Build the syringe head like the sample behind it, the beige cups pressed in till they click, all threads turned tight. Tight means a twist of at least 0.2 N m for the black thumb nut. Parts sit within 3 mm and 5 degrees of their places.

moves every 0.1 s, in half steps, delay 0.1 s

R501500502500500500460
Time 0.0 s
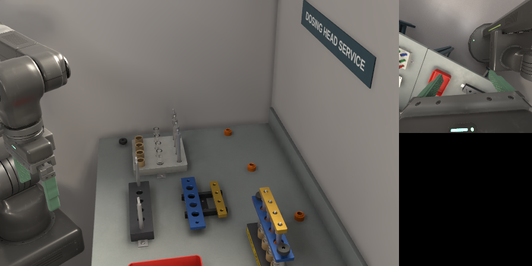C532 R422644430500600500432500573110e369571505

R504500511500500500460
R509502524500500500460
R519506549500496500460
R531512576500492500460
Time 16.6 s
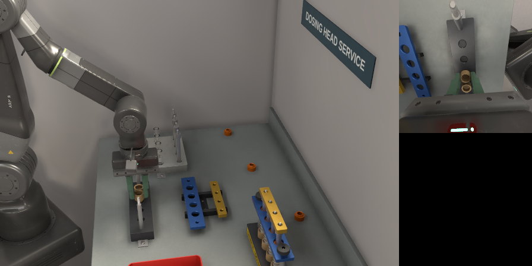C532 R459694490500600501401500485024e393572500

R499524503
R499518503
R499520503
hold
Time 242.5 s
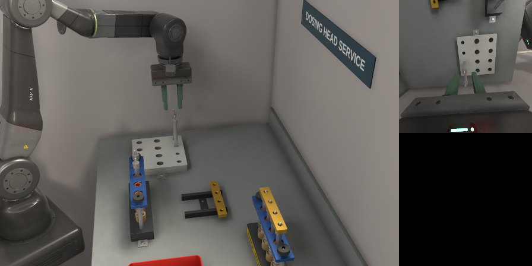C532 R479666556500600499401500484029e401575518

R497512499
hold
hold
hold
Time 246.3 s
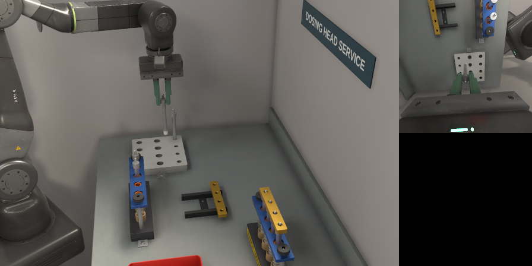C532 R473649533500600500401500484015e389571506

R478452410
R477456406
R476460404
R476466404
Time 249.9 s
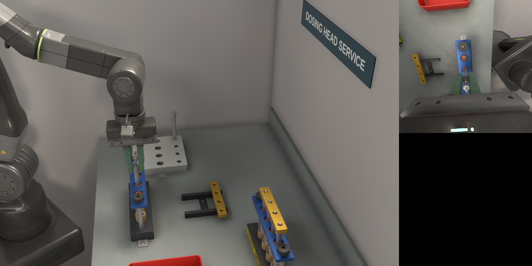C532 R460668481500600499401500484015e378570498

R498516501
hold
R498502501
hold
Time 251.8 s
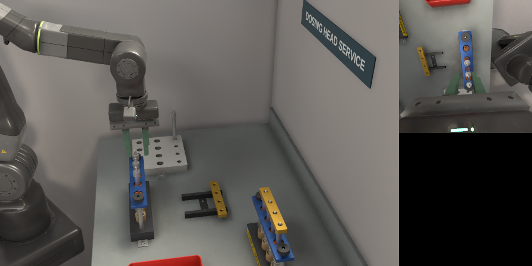C532 R462659489500600500401500484029e375570498

R519488612504500500500
R520494614504500500500
R521498612507500502500
R521500612
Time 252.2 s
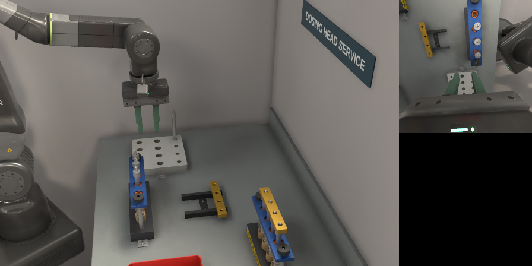C532 R466656513499600502401500484029e378570499

R520504614506500500500
R520508614506500500500
R521510612506500500500
R521514612507500502500
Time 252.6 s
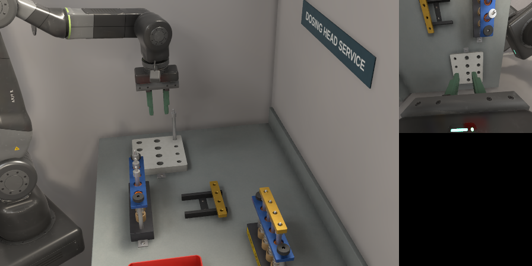C532 R471657536499600506401500484029e387571504

R521518610
R519522606504500500500
R516528592
R513534572
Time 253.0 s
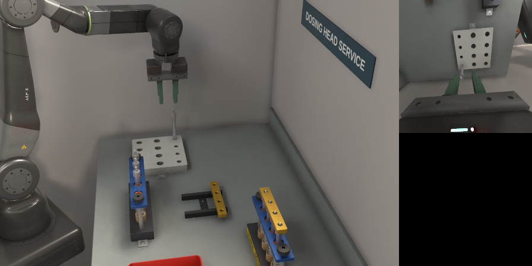C532 R476661559498600509401499484029e397573514

R509532546
R503526518
R499518503
R499508498502500499500
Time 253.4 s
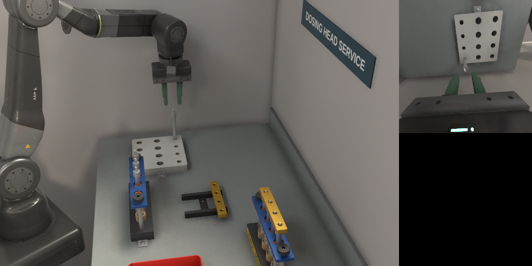C532 R477668568498600509401499484029e403576521

R499500498
hold
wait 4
R497498497
hold
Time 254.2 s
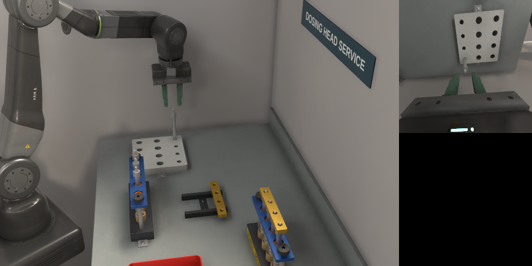C532 R477668568498600510401500484029e403576521

hold
hold
R499506498
R501514497
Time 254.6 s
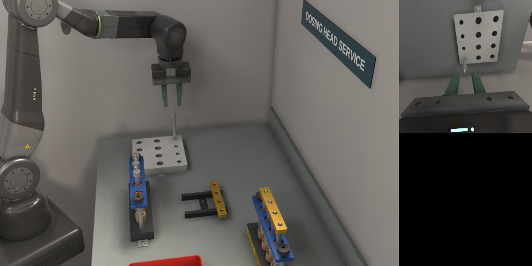C532 R477668567498600510401500484029e403576520

R499526498
R499534498
R499534498
R497530499
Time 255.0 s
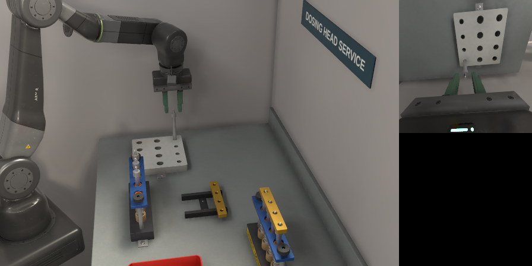C532 R478674567498600510401500484029e404577522

R497520499
R497510499
R499504498
hold
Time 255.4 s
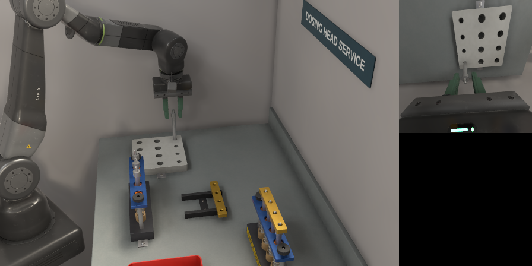C532 R478678567498600510401500484029e406577523

hold
R497498499500500500471
hold
hold
hold
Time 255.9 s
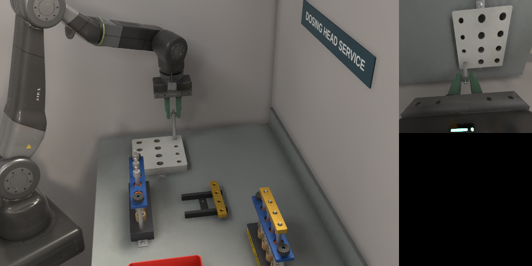C532 R478679567498600510401500484016e406577523

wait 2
R497484499
R497468499
R496446491
R495432476
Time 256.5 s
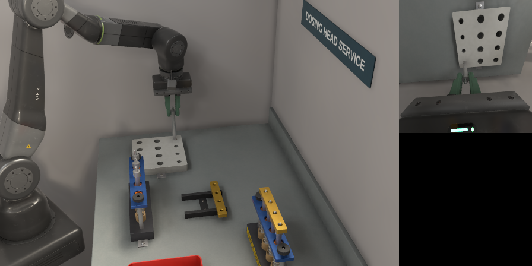C532 R477676567498600510401500484015e405577522

R492426452
R488426430
R485430416
R485436410
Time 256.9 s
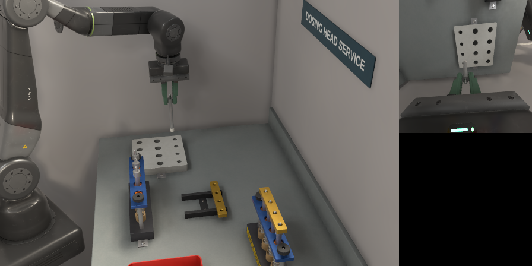C532 R476661558498599510401500484015e397574514

R484442408
R485446405
R484450403
R484454401
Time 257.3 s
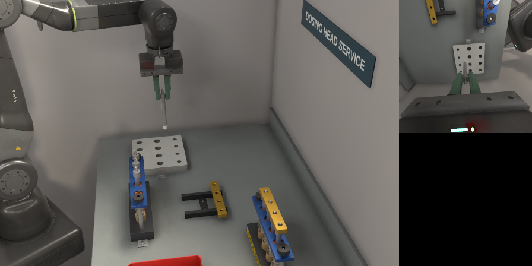C532 R473648538498599510401500484015e387571505

R483458399
R483462399
R484466397
R483470395
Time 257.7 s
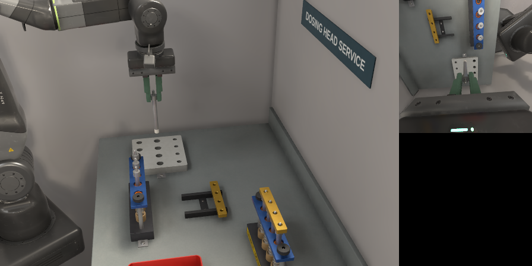C532 R469639517498599510401500484015e379570499

R483476395
R483482393
R485494392
R483510395
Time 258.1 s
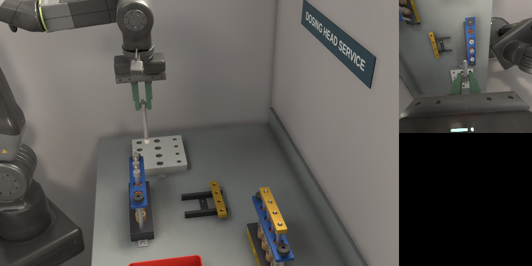C532 R465633494498599510401500484015e374570498

R486534407
R489552425
R494562455
R497562480
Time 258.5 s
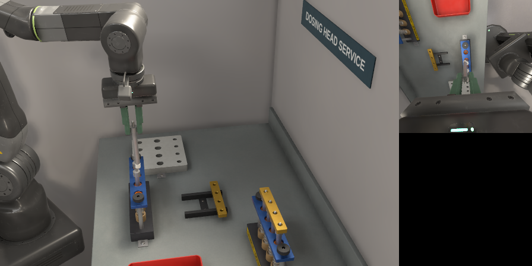C532 R462639475498599510401500484015e376570498

R500546494
R499528498
R498514501
R499504503
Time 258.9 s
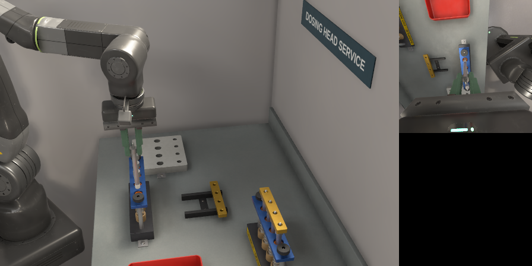C532 R462649472498600510401500484015e378570498

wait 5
R499500503
hold
hold
hold
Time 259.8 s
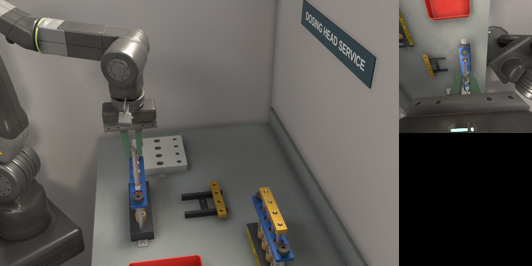C532 R462650472498600510401500484015e378570498

R500504500
R498508501
R498512501
R498512501
R500516500
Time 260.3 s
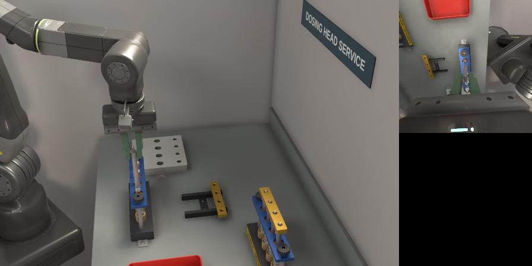C532 R462652472498600510401500484015e379570498

R498520501
R498532501
R498542501
R500550500
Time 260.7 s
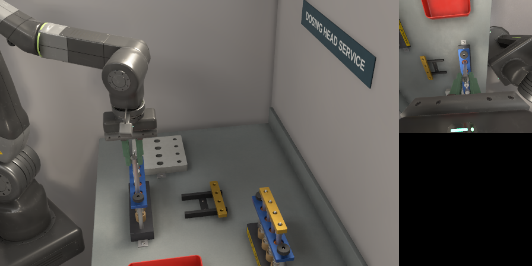C532 R462657472498600510401500484015e380570498

R500550500
R499544503
R499536503
R498526501
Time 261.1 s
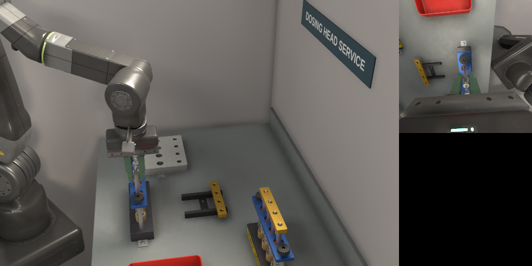C532 R462667472498599510401500484015e384571497

R498516501
hold
hold
R498500501500500500514
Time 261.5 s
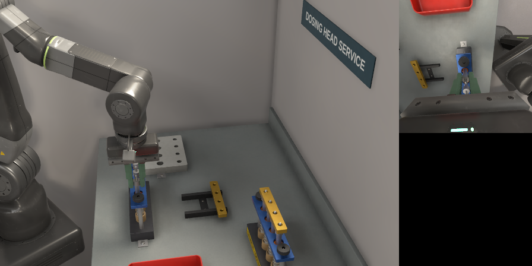C532 R462671472498600510401500484015e386571497

hold
hold
hold
hold
hold
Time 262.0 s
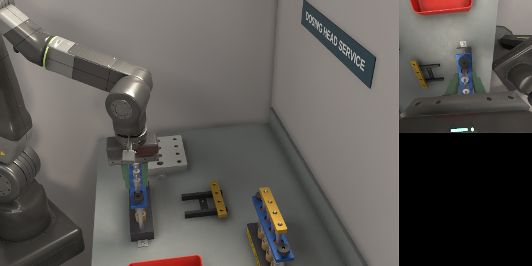C532 R462671472498600510401500484029e386571497

R501496502
R501484502
R499468503500500500506
R501450504
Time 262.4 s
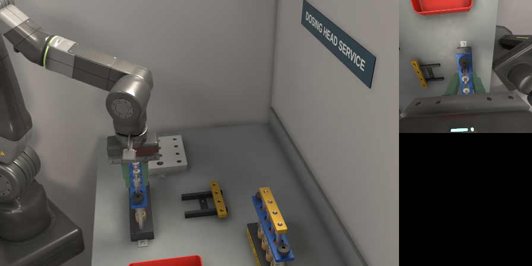C532 R462670472498600510401500484029e385571497

R511442506497500499500
R534458517
R558484527497500499500
R578516536496500500500
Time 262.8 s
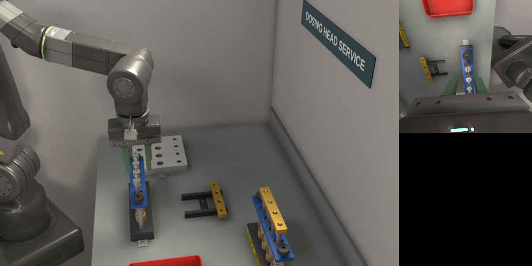C532 R465660473499600509401500484035e383571497

R589536541496500500500
R591550542496500500500
R587558542495500498500
R584564541495500498500
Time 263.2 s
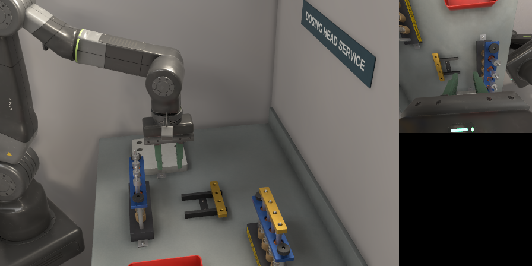C532 R483666481498600505401499484035e400573498

R581566538495500498500
R576570535495500498500
R569572534
R552566525
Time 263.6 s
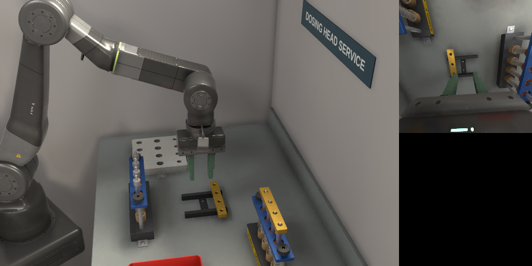C532 R501680489499600501401499484035e420580501

R534558517499500498500
R516540509
R503526503
hold
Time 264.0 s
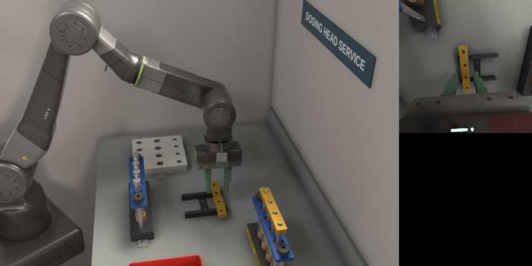C532 R510693493499600500401499484035e432586503

R497502499
hold
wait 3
R496498500
hold
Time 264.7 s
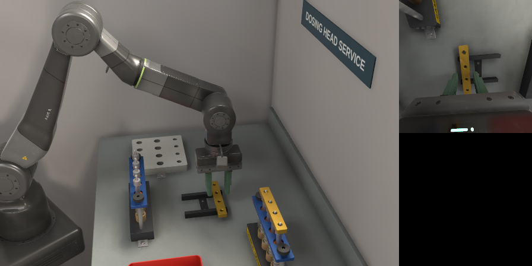C532 R510695493500600500401500484035e432586503

hold
hold
R497504499
R497512499
R496522500
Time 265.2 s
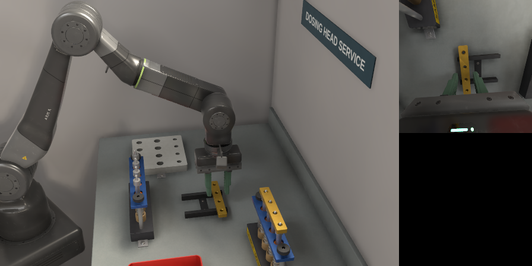C532 R510695493500600500401500484035e432586503

R496528501
R498522501
R498512501
hold
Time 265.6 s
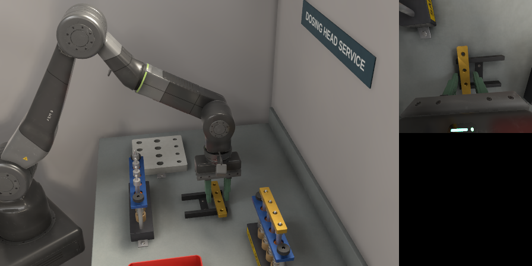C532 R510700493500600500401500484035e435588503

hold
R497498499499500498465
hold
hold
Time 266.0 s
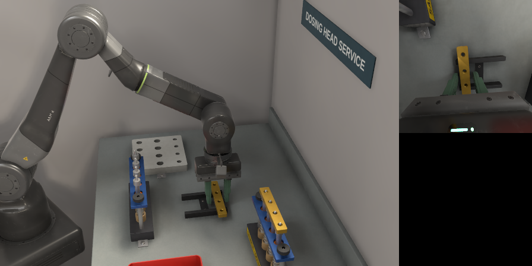C532 R509701493500600500401500484035e435588503

hold
hold
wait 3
R498486501
R494470500
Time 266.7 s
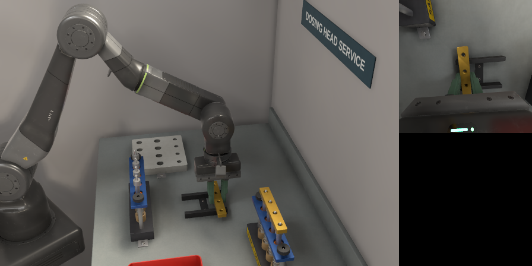C532 R509701493500600500401500484021e435588503

R478448498
R459432494
R443422492
R432424490
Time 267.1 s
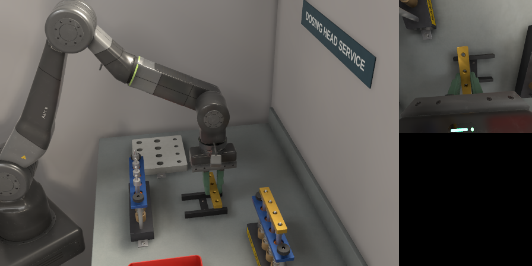C532 R505691492501600500401501484021e427583503

R425428488
R422432487501500502500
R418434486
R416436487
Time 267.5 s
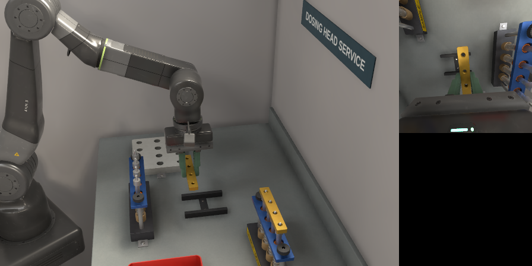C532 R490676490501600500401501484021e408575501

R414440488
R416446487
R420456488
R429468489
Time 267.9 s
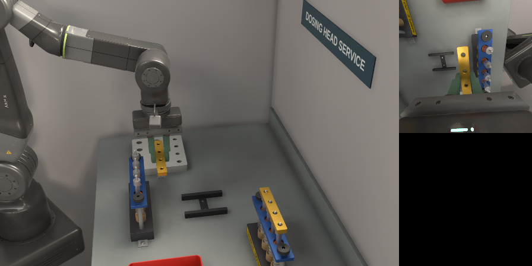C532 R472663487500600501401500484021e387571499

R445488491
R464504495
R482514498
R494516500
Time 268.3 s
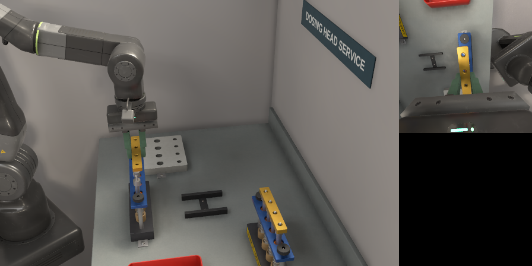C532 R460660485500600501401500484021e374570498

R500510500
hold
hold
hold
